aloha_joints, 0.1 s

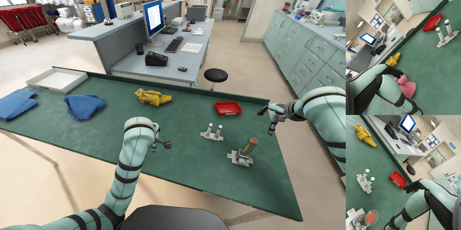R joints 24 55 -1 121 86 -114 70, 449 -333 254, 0 0 -100, 100 0 0, 81, tips 13 -10 103, 18 89 104, 3 90 105. L joints 17 -4 -21 130 40 -141 72, 388 98 182, 0 0 -100, -100 0 0, 81, tips 13 10 103, 18 -89 104, 3 -89 105. Torso joints 330. Base. Camera 93 2 641, 69 6 -72, 7 -100 -1
[0.297, -0.068, -0.365, 2.266, 0.692, -2.458, 1.256, 1.00, 0.013, 0.010, 0.103, 0.018, -0.089, 0.104, 0.003, -0.089, 0.105, 0.417, 0.955, -0.022, 2.118, 1.494, -1.990, 1.213, 1.00, 0.013, -0.010, 0.103, 0.018, 0.089, 0.104, 0.003, 0.090, 0.105, 0.330, 0.000, 0.000, 0.000]

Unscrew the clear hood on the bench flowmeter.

[0.297, -0.067, -0.364, 2.265, 0.693, -2.457, 1.255, 1.00, 0.013, 0.010, 0.103, 0.018, -0.089, 0.104, 0.003, -0.089, 0.105, 0.419, 0.954, -0.024, 2.117, 1.493, -1.990, 1.214, 1.00, 0.013, -0.010, 0.103, 0.018, 0.089, 0.104, 0.003, 0.090, 0.105, 0.330, 0.000, 0.000, 0.000]
